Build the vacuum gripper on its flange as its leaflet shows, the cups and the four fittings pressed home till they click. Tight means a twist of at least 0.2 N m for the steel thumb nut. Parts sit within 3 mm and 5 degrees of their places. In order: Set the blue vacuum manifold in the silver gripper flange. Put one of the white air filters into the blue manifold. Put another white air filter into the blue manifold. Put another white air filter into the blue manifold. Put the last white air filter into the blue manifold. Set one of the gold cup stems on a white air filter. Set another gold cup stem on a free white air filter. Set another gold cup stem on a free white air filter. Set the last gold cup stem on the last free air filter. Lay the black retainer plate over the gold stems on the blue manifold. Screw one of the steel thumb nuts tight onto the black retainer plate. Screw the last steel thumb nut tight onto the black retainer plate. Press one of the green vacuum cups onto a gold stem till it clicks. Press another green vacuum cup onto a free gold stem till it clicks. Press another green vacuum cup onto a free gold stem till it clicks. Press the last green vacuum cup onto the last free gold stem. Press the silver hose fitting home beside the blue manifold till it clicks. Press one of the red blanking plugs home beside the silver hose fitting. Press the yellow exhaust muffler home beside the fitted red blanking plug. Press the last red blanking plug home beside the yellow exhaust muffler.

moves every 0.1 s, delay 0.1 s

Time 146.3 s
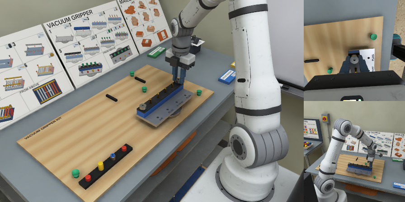C538 R529652482500600501568500427024e552537413

R500500500500561500500
R500500500500561500500
R499499500500560500500
R499499500500560500500
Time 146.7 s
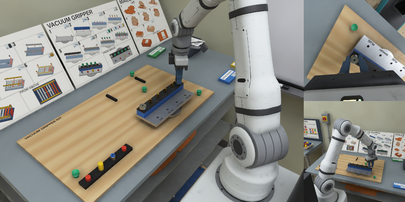C538 R529652482500600501491501400024e552536413

R499499500500560500500
R500499501500560500500
R500499501500560500500
R500499501501560500500
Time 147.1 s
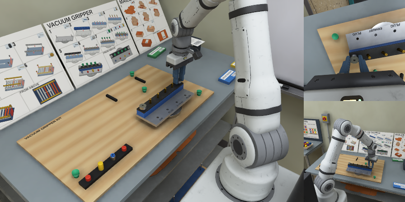C538 R529652482500600500421500439024e552537413

R500499501501560500500
R500499501501560500500
R500499501500560500500
R500499501500561500500
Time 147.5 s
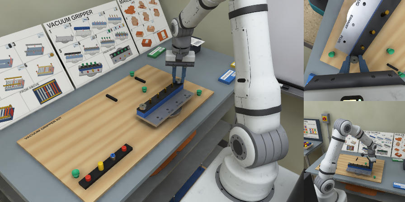C538 R528652482500600501402500518024e552536412

R500499501500561500500
R500499501500560500500
R501499501500560500500
R501499501500560500500
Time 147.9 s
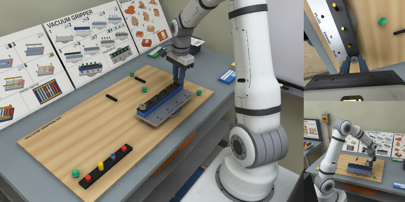C538 R528652482500600500447499585024e552537413

R501499500500560500500
R501499500500560500500
R501499500500560500500
R501499500500560500500
